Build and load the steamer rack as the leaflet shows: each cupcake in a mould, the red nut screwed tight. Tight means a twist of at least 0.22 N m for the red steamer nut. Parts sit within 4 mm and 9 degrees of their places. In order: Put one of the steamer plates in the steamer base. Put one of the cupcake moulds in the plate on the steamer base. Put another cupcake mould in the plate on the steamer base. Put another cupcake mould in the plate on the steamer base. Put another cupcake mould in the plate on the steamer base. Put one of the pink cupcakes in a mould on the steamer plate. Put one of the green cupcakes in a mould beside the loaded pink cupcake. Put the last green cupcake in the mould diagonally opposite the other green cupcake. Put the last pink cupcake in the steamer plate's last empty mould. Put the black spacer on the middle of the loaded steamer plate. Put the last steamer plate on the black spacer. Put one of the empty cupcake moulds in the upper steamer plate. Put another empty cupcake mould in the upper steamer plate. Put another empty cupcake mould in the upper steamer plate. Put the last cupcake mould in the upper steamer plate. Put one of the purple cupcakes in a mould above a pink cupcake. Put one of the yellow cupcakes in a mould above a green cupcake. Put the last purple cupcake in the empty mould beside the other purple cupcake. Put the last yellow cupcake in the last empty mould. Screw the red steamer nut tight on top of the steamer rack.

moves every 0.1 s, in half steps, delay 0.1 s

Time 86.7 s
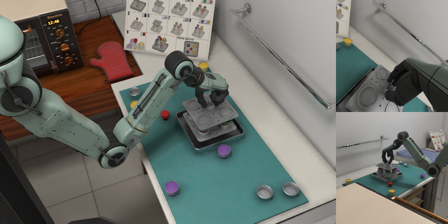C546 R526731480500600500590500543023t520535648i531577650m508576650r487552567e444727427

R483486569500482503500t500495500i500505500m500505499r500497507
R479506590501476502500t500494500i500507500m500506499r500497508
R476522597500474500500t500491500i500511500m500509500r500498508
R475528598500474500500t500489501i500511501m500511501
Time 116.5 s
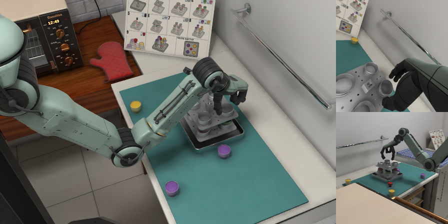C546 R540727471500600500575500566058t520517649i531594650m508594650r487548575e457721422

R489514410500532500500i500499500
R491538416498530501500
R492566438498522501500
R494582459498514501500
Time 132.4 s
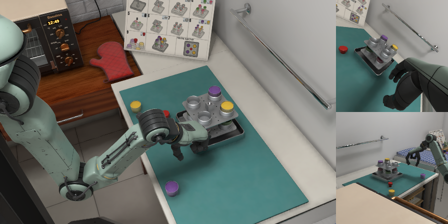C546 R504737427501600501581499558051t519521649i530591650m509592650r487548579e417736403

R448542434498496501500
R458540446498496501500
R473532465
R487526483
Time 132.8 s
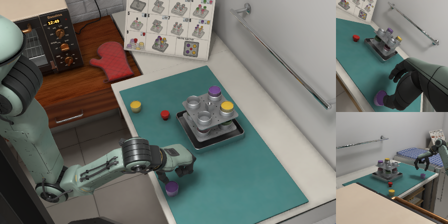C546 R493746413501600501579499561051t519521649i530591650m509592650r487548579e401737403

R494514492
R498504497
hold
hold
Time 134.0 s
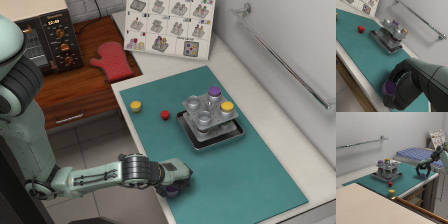C546 R491758410499600500578501562051t519521649i530591650m509592650r487548579e394736405

R500500500
Rt500503500i500497500m500497500
Rt500507500i500494500m500493500
Rt500510500i500491500m500490500
Rt500511500i500490500m500489500
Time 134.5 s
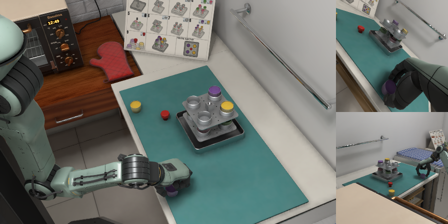C546 R491758410500600500578500562043t519525649i530587650m508587650r487548579e394736405

Rt500502500i500496500m500489500
Ri500500499m500500499
Rt501506498i500500499m499500498r500500498
Rm499502499r500500496
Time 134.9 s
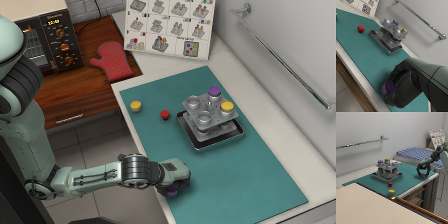C546 R491758410500600500578500562037t519527649i531583649m509581650r487548579e394736405

R500494500t501507499i500497500m500498500
R500482500r500500496
R502464506m500496499r500500497
R505446516t500505499i499496499r500500497
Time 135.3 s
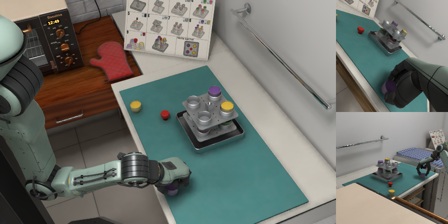C546 R491756411500600500579500562035t520530648i531584650m508583650r487548575e395736405

R511434537500496500500t500506499m500496499r500501497
R518432562500494500500t500507499i499496499r500501497
R523440581501494502500t500508499r500501497
R524448590501492502500i500496500m500496499r500501497
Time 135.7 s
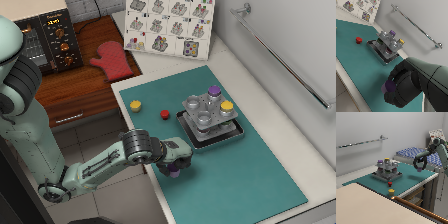C546 R494740424500600499576501565033t520530649i530583649m508582650r487549570e409737402

R525454594503492500500i500495500
R525458597503492500500t500508498r500501498
R526460599502490499500t500509498m500495499r500502499
R528458598502490499500
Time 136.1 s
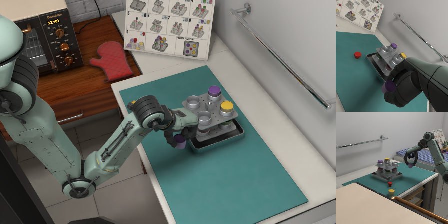C546 R499731442500600499573501569032t519531649i531582650m509581650r487550568e421736405

R526460596503492500500
R526460596503492500500
R526462596502492499500
R528464598502492499500t501507499
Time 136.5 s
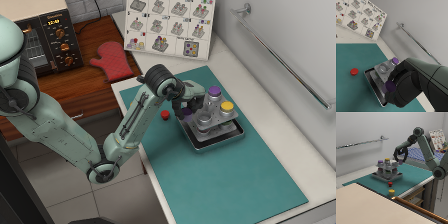C546 R506722464500600499568501573031t519531648i531581650m509581650r487552568e437731415

R524478593502492499500
R521496580502494499500t501506499m499497499
R516512556503494500500
R510522525t500505499i500497499r500499501
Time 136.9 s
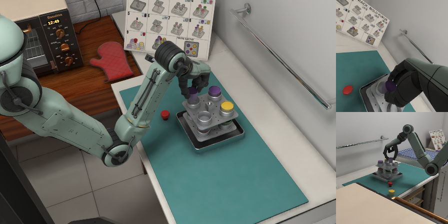C546 R511720484499600499563501577031t520531649i531581650m508580650r487552568e447725428

R502520506t500504499i500498499m500498499r500499502
R502510499
Rr500499502
Rt500507499i499497500m500497499
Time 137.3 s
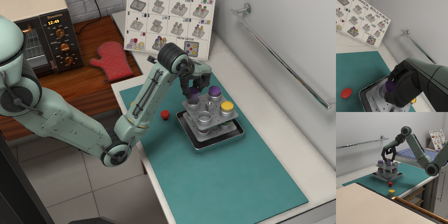C546 R511722485499600500563501578031t519531649i531581650m508580650r487551569e445726427

Rt501508499m500496499r500500499
R499506498t501509498i499496499
R499516498i500495499m500495499r499501498
R500526500499500498500t500507499m500496499
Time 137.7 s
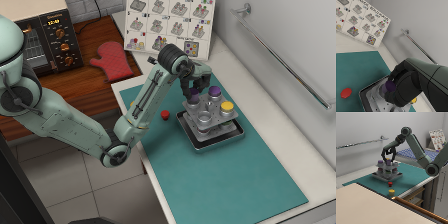C546 R511724485499600500563500578030t520532648i530581650m508580650r487551569e444726426

R500530500t500506499i500496499
R500524500
R500516500t500505499i499498499m500497499r500500501
R500510500t500503500i500499500m500499500
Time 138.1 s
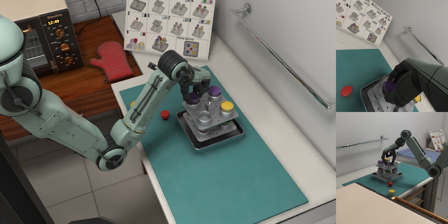C546 R511729485500600499563501578030t520531649i531580650m508580650r486551568e442728425

R500506500t500501500i500500501m499500500r500500499
R500504500t500499500i501500500m500501500r500500499
Ri500501500
R500500500t500499500m500502500
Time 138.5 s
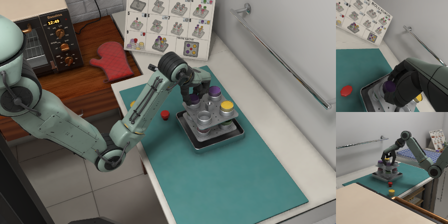C546 R511730485500600500563500578033t519529649i531581650m508581650r486551568e441728424

R500498500i500502500m500502500
R500490500t500496500i500505500m500506501r500500501
R500482500t500491499i500508500m500511500r500498506
R492472503t500490500i500509500m500511500r500499506
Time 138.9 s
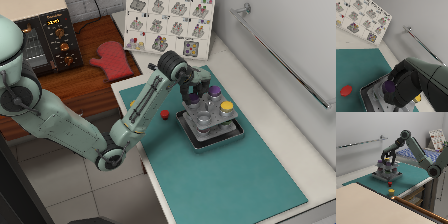C546 R511728485500600499563500578043t519525649i531587650m508587650r486551569e442728425

R476464508500502500500t500494500r501499506
R452474517500504500500t500501500i500499500m500498500r501499506
R428496528500506500500t500502500i500499500m500498500r501499505
R413516532500508500500r500499504
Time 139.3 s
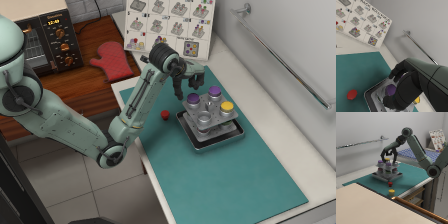C546 R504723488500600500565500576052t519521649i531591650m508592650r487549577e441727427

R410528534500508500500
R410532534501508502500
R412534533501508502500
R412534533500508500500
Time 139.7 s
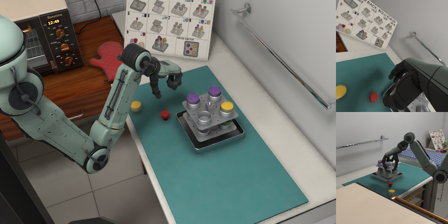C546 R484729496500600500570500571051t519521649i531591650m508591650r487548579e427732426

R412536533498508501500
R413540532500506503500
R418546531501506502500
R431548526500506500500
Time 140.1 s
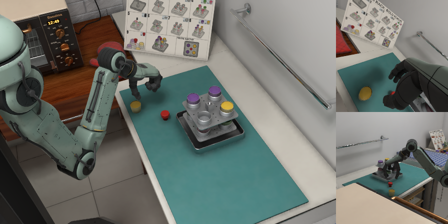C546 R464738503500600499574500567051t519521649i531591650m508591650r487548579e416735421

R449548519500504500500
R469544512501502502500
R485532504
R496520501
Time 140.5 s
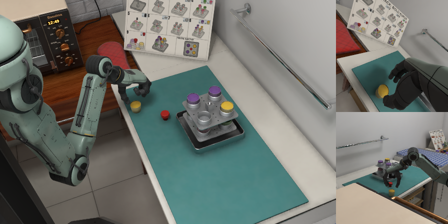C546 R454748507500600499576500565051t519521649i531591650m508591650r487548579e410736416

hold
hold
hold
R499514498
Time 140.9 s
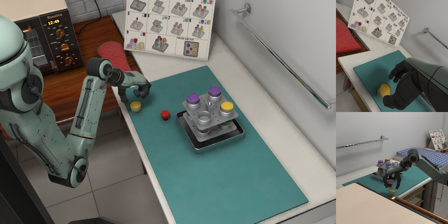C546 R454749507500600500576500565051t519521649i531591650m508591650r487548579e410736415

R497526500
R498532501
R500532500
R500526500
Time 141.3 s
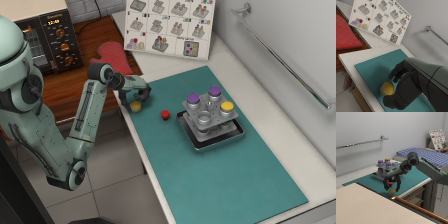C546 R454755507500600500576500565051t519521649i531591650m508591650r487548579e409737412

R500516500
R500508500
hold
hold
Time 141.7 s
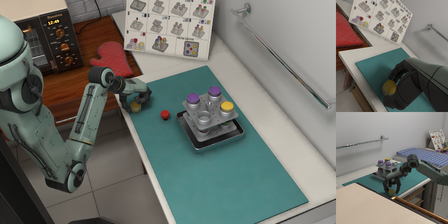C546 R454758507500600500576500565051t519521649i531591650m508591650r487548579e408737410

Rt500502500i499498500m500498500
Rt500505500i499494500m500495500
Rt500509500i500491500m500491500
Rt500511500i500489500m500490500
Rt500512500i500489500m500489500
Rt500501499i500498499m500500499
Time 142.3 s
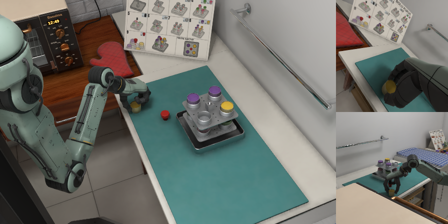C546 R454758507500600500576500565037t519528649i531583650m508583650r487548579e408737410

Rt501505498i499498498m500499498r500500499
Rt501510497i499497498m500498498r500500496
R500498500
R502488499i500495499r500500496
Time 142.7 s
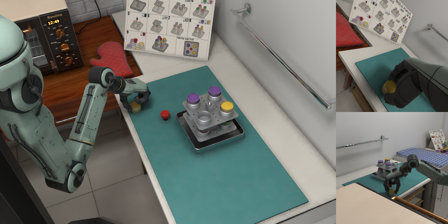C546 R454758507500600500576500565035t519529648i531582650m508582649r487548578e408737410

R505474496m500496499r500500497
R517462482500504500500r500500497
R533454467500506500500i499495499r500501497
R550452451500508500500r500501497
